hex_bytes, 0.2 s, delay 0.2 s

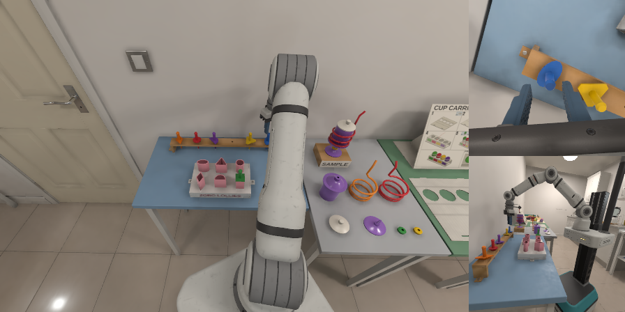R 171 624 741, 0 100 0, -87 0 -49, 38. Base. Head -25 48. Camera 768, 0 74 67, 100 0 0

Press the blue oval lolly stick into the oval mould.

7EA81781B800800800A70800800800800800
